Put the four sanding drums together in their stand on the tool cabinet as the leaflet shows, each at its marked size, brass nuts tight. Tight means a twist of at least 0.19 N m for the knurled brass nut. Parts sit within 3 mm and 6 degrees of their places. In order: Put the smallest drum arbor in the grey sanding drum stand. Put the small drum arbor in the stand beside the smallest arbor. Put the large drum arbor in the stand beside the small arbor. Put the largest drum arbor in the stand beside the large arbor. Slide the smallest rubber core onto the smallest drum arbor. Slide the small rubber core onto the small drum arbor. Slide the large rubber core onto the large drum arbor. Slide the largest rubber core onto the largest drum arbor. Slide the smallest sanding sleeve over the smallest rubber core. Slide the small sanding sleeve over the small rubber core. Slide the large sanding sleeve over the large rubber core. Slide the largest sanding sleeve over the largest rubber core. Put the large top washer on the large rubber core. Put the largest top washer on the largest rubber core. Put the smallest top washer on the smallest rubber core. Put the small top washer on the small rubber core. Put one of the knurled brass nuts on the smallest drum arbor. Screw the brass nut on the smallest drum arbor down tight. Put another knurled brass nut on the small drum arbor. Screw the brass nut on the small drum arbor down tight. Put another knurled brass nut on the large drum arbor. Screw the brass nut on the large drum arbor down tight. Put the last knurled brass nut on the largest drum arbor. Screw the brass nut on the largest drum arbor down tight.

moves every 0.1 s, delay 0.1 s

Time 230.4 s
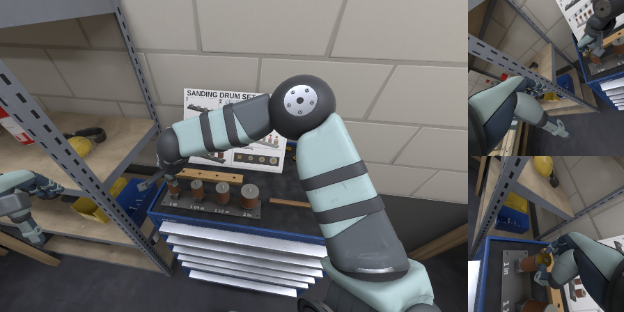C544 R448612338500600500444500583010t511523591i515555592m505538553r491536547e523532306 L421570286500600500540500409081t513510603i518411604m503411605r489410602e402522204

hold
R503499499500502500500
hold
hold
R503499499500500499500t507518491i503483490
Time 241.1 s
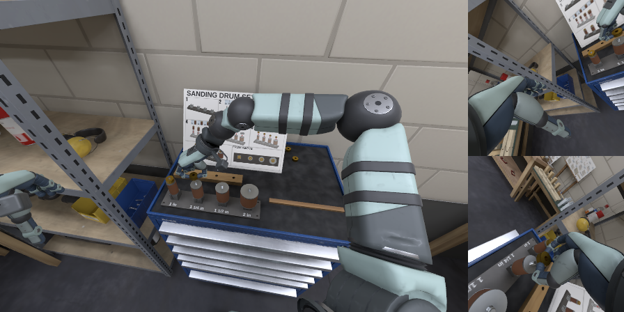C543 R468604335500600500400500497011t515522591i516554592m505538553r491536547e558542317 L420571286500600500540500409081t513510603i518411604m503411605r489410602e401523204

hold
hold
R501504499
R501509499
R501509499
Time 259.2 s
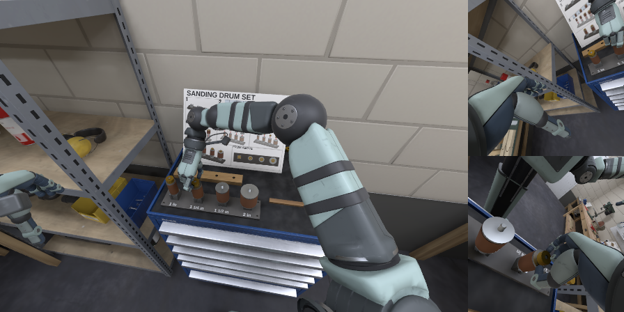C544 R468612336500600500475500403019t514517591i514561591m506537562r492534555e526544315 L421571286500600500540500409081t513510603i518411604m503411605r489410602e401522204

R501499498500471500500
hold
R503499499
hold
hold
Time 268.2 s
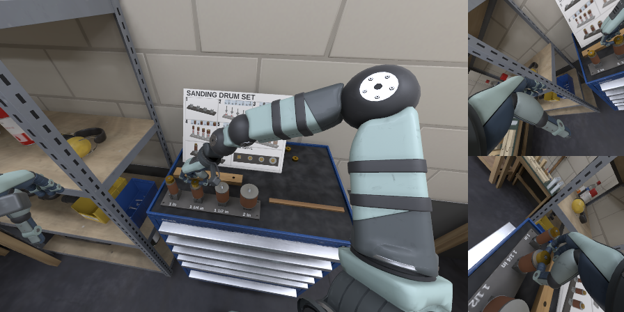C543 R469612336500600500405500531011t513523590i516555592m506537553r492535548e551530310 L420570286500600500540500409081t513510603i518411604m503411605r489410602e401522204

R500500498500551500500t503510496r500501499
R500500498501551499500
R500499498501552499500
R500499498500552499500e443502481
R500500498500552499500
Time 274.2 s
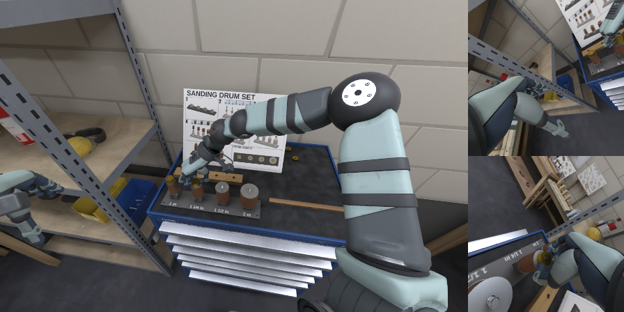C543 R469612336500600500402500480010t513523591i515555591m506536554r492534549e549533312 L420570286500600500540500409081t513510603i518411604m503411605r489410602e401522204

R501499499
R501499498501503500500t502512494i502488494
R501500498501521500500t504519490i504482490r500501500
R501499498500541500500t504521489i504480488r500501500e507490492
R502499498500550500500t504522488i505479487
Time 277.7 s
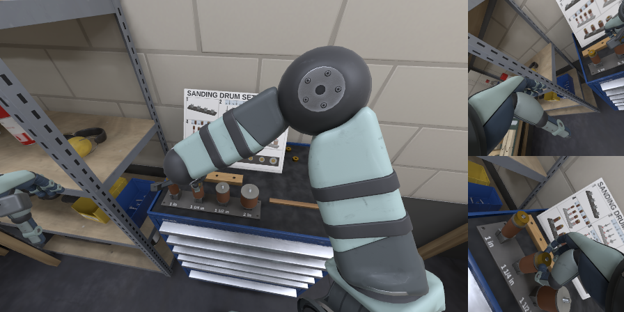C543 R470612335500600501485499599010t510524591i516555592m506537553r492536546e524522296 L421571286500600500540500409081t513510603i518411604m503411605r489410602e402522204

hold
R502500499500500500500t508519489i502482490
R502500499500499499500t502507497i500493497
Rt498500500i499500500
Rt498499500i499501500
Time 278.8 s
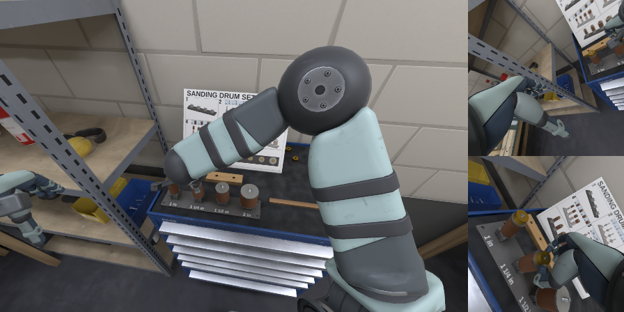C543 R470612336500600500486500599019t510517591i515561592m506537554r492535548e525521295 L421571286500600500540500409081t513510603i518411604m503411605r489410602e401523204

R518486507500499500500i499501500m500500505
R531490513m500500505r500500504
R542492517500499500500
R549493518500498500500
R550494517500498500500
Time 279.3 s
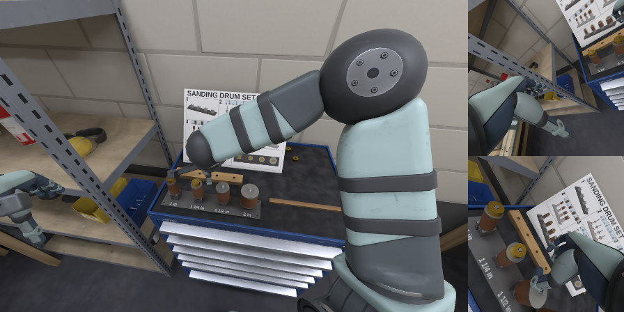C543 R482606341500600500485500599023t513515591i514564592m506537562r492534555e537518296 L421571287500600500540500409081t513510603i518411604m503411605r489410602e401522205

R551496516500498500500
R551498515500498500500e551508503
R551499515500498500500e551512501
R551501515e548514497
R551502515500498500500
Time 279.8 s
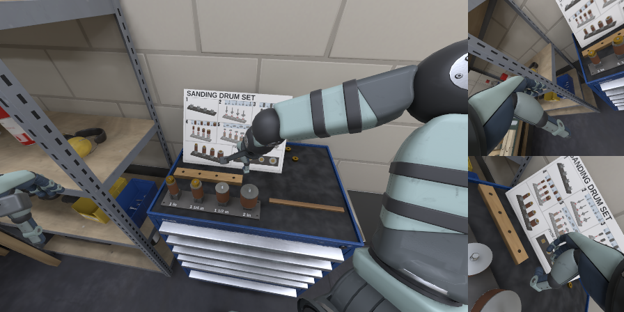C543 R512604352500600500480500598023t513515591i514564592m506537562r492534555e570522297 L420571286500600500540500409081t513510603i518411604m503411605r489410602e401523204

R551503515500498499500
R551505515500498499500
R549507515500498500500
R548509516500498500500
R548511518e531529495
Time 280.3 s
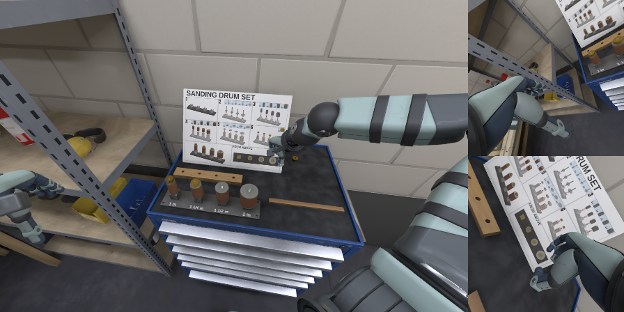C543 R539607361499600500476500597023t513515591i514564592m506537562r492534555e593534292 L420570287500600500540500409081t513510603i518411604m503411605r489410602e401523204

R547513520500498500500e533542500
R544517522e526541502
R541521524500498499500e513529505
R533524527
R524527530501499499500
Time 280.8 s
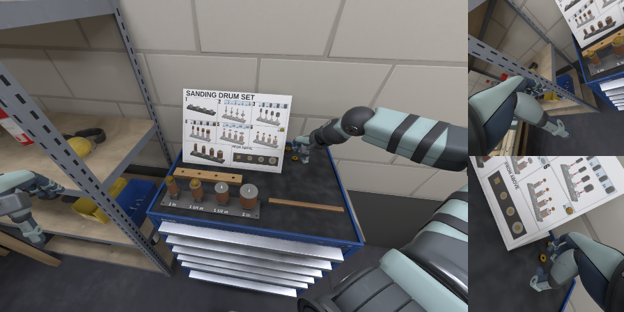C543 R561616373499600500473500596023t513515591i514564592m506537562r492534555e603550293 L420570287500600500540500409081t513510603i518411604m503411605r489410602e400523204

R512527530501499500500
R502524528501499500500
R495518522
R492512515
R494505507
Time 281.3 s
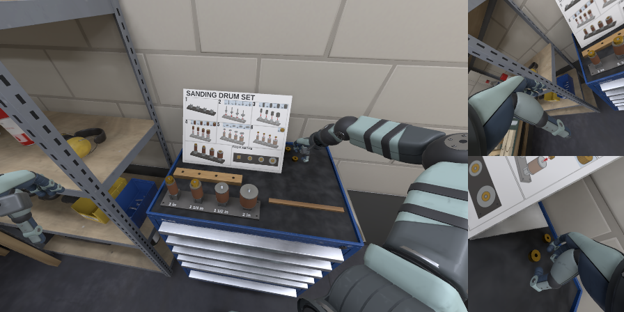C544 R567630389500600500471500596023t513515591i513564592m506537562r492534555e594554305 L420571286500600500540500409081t513510603i518411604m503411605r489410602e400523204

R497501500
hold
hold
R500499499500499500500
hold
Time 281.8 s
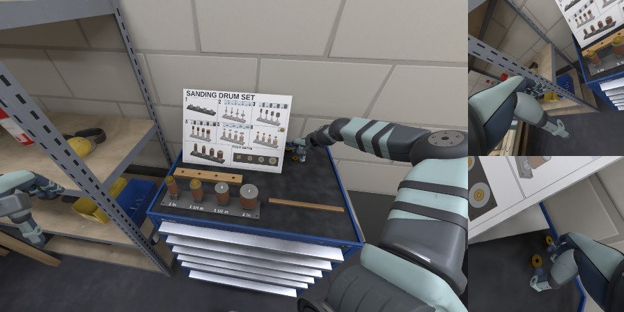C543 R566631391500600500472500596023t513515591i513564592m506537562r492534555e593554306 L420571286500600500540500409081t513510603i518411604m503411605r489410602e400523204

R499503498500500500500
R499509497
R499513497
R500512498
R500508499
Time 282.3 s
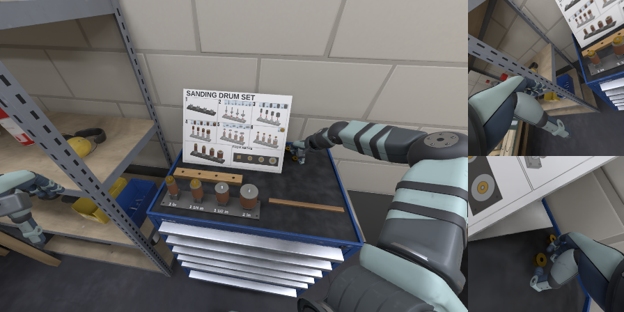C543 R566635390500600500471500596023t513515591i513564592m506537562r492534555e593556307 L420571286500600500540500409081t513510603i518411604m503411605r489410602e401523204

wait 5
R499499498
hold
R499499498
hold
hold
Rt501503499i500498500
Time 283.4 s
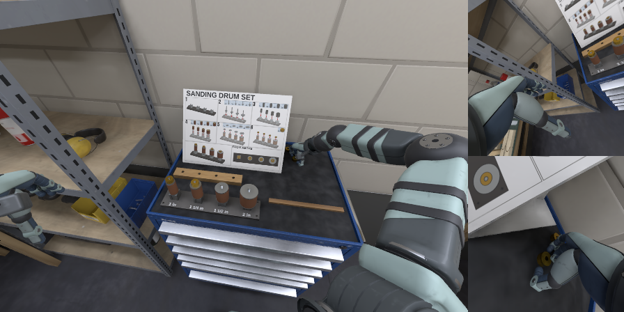C543 R565637390500600500471500596023t513515591i513564591m506537562r492534555e593557307 L420571286500600500540500409081t513510603i518411604m503411605r489410602e400523204

Rt501506499i501495500
hold
Ri500495500
Ri500495500
Rt500501500i500495500
Rt500502500i500495500
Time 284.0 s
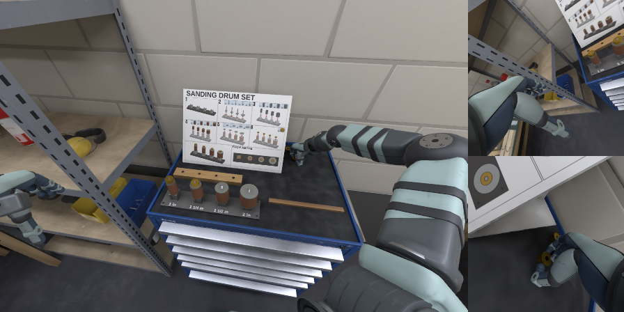C543 R565637390500600500471500596013t514521590i514556591m506537562r492534555e593557307 L420571286500600500540500409081t513510603i518411604m503411605r489410602e400523204

Rt500499500i500499500
Rt500502499i500498498m500500499
Rt500505498i501495497m500500497r500500498
R500498498t500508498i501493497
R502493495500498500500m500500497r500500497
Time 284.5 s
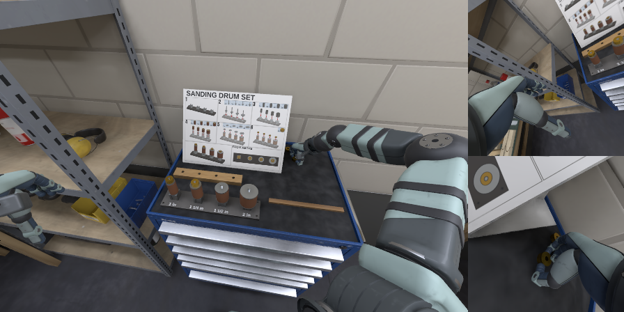C544 R565637390500600500471500596012t514521590i515555591m506537561r492534555e593557307 L420571286500600500540500409081t513510603i518411604m503411605r489410602e400523204

R504488491500496500500t501508497i502492497m500500497
R505484482500495500500t501508497i501491497r500500498
R504482472500493500500m500500497r500500498
R495479465500490500500r500500498
R484476462500487500500e521503474
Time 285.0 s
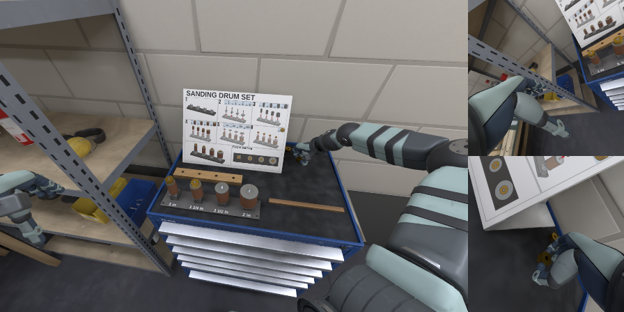C544 R568631383500600500463500593011t514522590i514555592m506537557r492534551e600555300 L420571286500600500540500409081t513510603i518411604m503411605r489410602e401523204

R474476464500486500500i502491496m500500498r500500498e518514481
R467477467500485500500e514528491
R464478469499484500500e507521498
R463479471499484500500m500501498r500501499e499505503
R460480473500483499500e494494507
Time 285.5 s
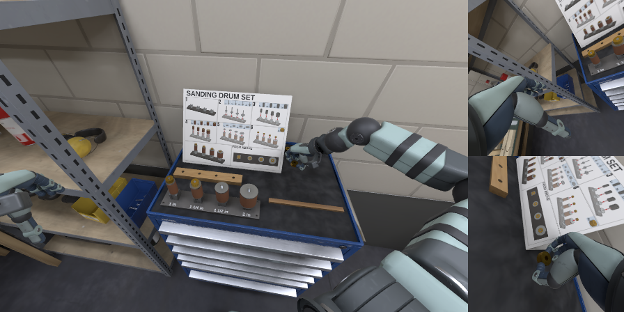C543 R553619365500600501440499580011t514523591i515555592m506537554r492534549e609564292 L420570287500600500540500409081t513510603i518411604m503411605r489410602e400523205

R458481474500483500500e491490510
R456482476500483500500e488484512
R456484477500484500500r500501499
R456485478499484501500
R455484479499484501500
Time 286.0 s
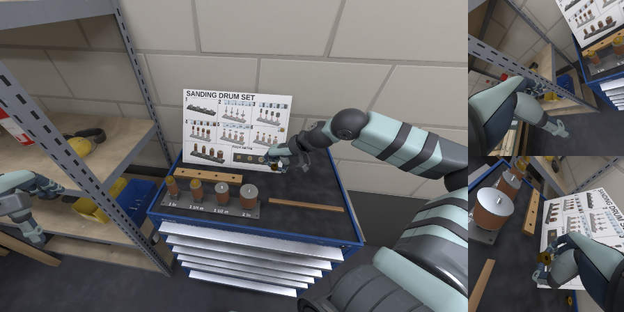C543 R530610351501600501418500557011t514523591i515555592m506538552r492535548e604557296 L420571287500600500540500409081t513510603i518411604m503411605r489410602e400523204

R454485480500484500500
R454487480500484501500
R455489480500485501500
R456491481500487501500
R460494482500489501500
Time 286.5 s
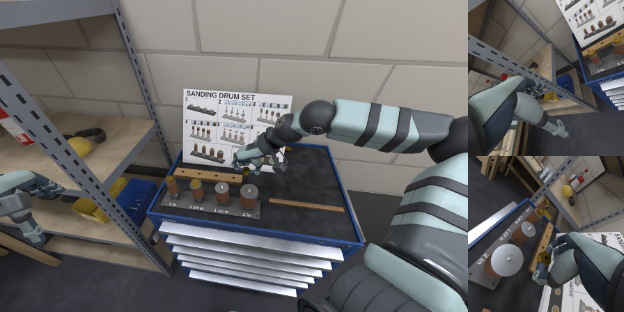C543 R503603339500600500404500527011t514523591i515555592m506538552r492536547e587541304 L420571287500600500540500409081t513510603i518411604m503411605r489410602e401523204

R466497484500491500500
R476502488500493500500
R486507491500496501500
R495505494500498501500
R500501498
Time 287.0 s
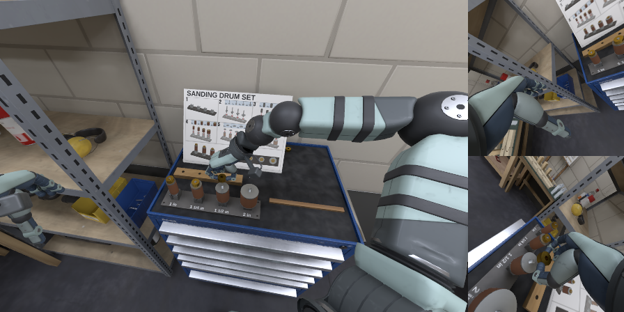C543 R489604332500600500401500514011t514523591i515555592m506538552r492536547e578538308 L420571286500600500540500409081t513510603i518411604m503411605r489410602e401523204

hold
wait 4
R501500499
hold
R501499499
hold
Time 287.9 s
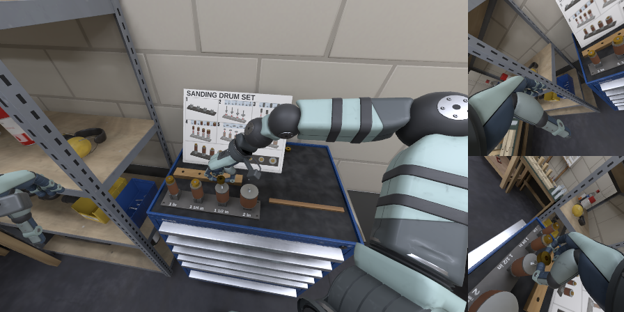C543 R489604332500600500401500514011t514523591i515555592m506538552r492536547e578538308 L420571286500600500540500409081t513510603i518411604m503411605r489410602e401523204

hold
R500504500
R501509500
R501510500
R501508500
R501507499
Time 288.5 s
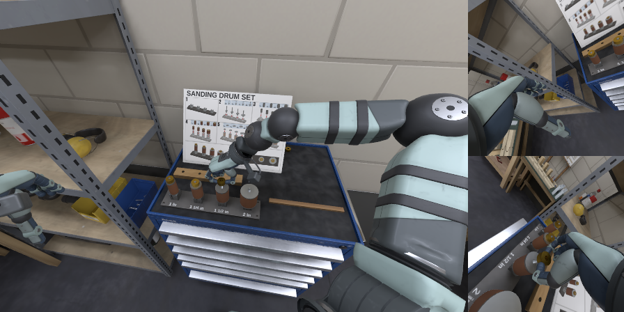C543 R489608333500600500401500514011t514523591i515555592m506538552r492536547e578540309 L420571286500600500540500409081t513510603i518411604m503411605r489410602e401523204

R500508498t502507497
R500507499
R500505499
R501503499
hold
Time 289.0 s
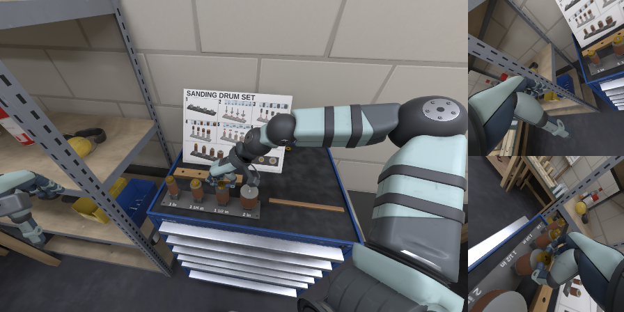C543 R489611333500600500401500514011t515522591i515555592m506538552r492536547e577541310 L420571286500600500540500409081t513510603i518411604m503411605r489410602e401523204

hold
R500500499500520500500t500509496i501490495
R501500499500540500500i501489495
R501499499501547499500t501510496
R500499499501547499500e463474496
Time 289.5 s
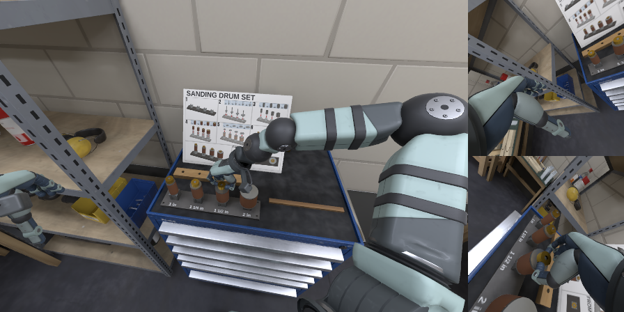C543 R489612333500600500409500542011t515522591i514555592m506538552r492536547e576538309 L420571286500600500540500409081t513510603i518411604m503411605r489410602e401523204

R500500499501547500500
R500499499500547500500
R500499499500547500500
R500499498501548500500
R500499498501548500500e437490482
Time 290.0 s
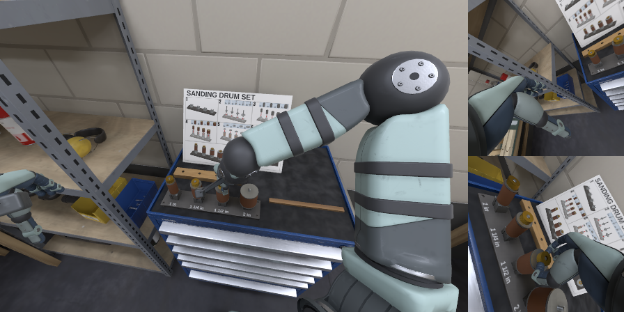C543 R490612333501600500476501597011t515522591i514555592m506538552r492536547e549524304 L420570287500600500540500409081t513510603i518411604m503411605r489410602e401522205

R501500498500548500500e442494478
R501500498500548500500e446498474
R501500498500548500500e451505478
R500500498500548500500e457511485
R500500499500547500500e461516490
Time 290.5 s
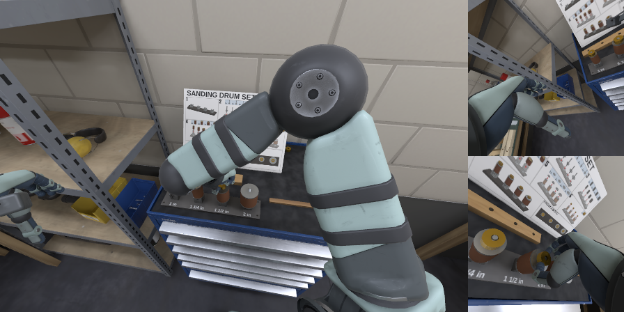C543 R490611333500600500562500579011t515522591i514555592m506538552r492536547e519521292 L420571286500600500540500409081t513510603i518411604m503411605r489410602e401522205

R501500499500547500500
R501500499500543500500
R501500499500527500500e485520508
R501500498
hold
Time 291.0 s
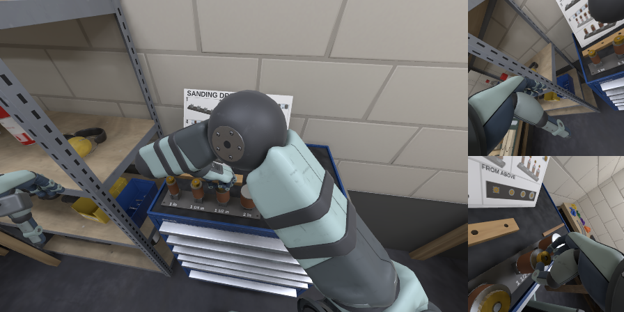C543 R490612332500600501599500513011t515522591i514555592m506538552r492536547e504532291 L421571286500600500540500409081t513510603i518411604m503411605r489410602e401522204

hold
hold
Rt500507497i502491496
R501500500500498500500t500503499i501497499
Rt500499500i500501500
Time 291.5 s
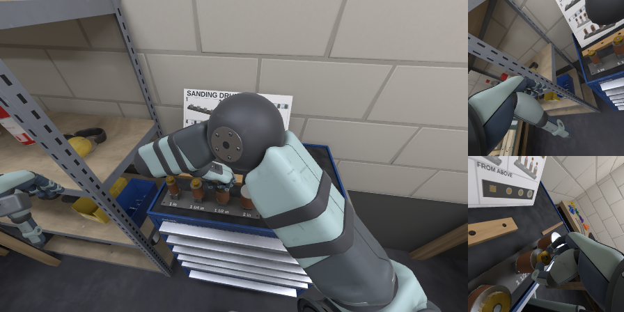C543 R490612332500600501599500512011t515522591i514555592m506538552r492536547e504532292 L421571286500600500540500409081t513510603i518411604m503411605r489410602e401523204

R502500499500496501500e501496497
R502500500500478501500t500498500e509485491
R502499500500459500500i500501500
R502498499500450500500t499496500i499503500e528475494
R501498499500449501500t499495500i499506499m500499503r500499502
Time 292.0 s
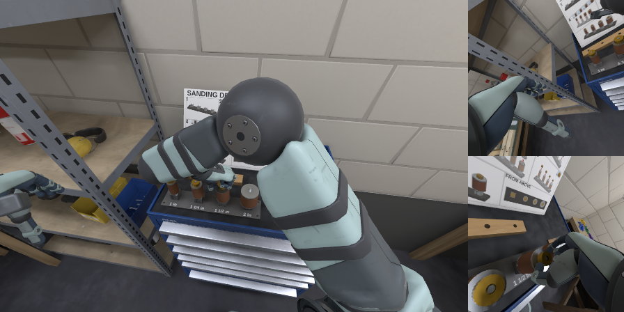C543 R490612333501600500585499553014t516520591i514557592m506538552r492536547e512523288 L421571286500600500540500409081t513510603i518411604m503411605r489410602e402522204

R501499500500449501500t499497500m500498506r500499504
R501500500500449501500m500499507r500499504
R501500500500449501500t499501500i500501500m500499506r500499505
R501499500500450500500i500499500m500500504r500499504
R502499500500449500500r500499504e560502520
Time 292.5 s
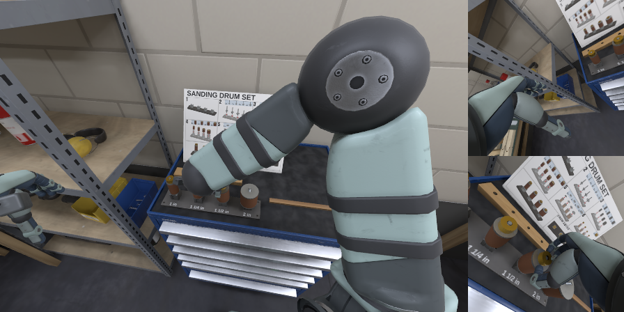C543 R490612333500600500513500599020t514517591i514562591m506536559r492534552e529515288 L420571287500600500540500409081t513510603i518411604m503411605r489410602e401523205

R502499500500449501500m500501502
R502500500500450501500
R502500501500451500500
R501500500500450500500
R500500499500449500500
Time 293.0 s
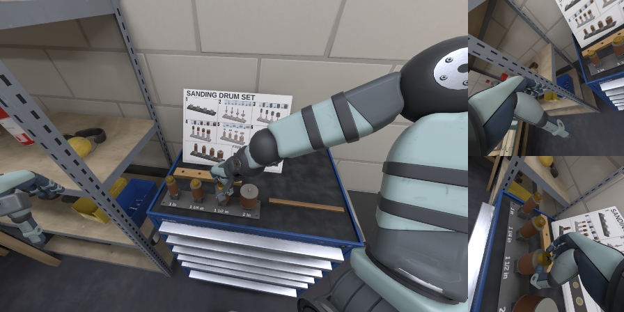C543 R490612333500600500427500568019t514517591i514561591m506537562r492533555e562521299 L420571287500600500540500409081t513510603i518411604m503411605r489410602e401523204

R500500500500449500500
R500499500500449501500
R500499499500448501500
R500500499500449500500
R500500499500449500500
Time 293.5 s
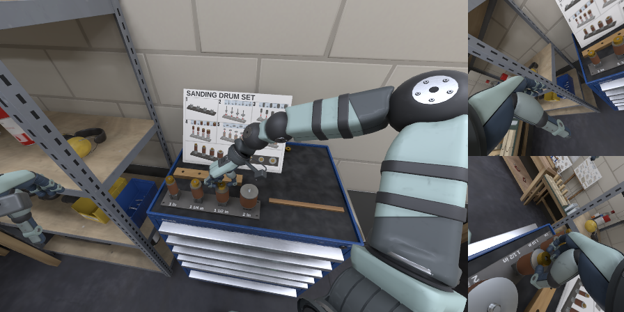C543 R490611333500600500405500468019t514517591i514561591m506537562r492533555e563531309 L420571286500600500540500409081t513510603i518411604m503411605r489410602e401523204

R499499498500449500500
R499499497500449500500
R500500497499451500500
R501500498499469500500
R501500498500489500500
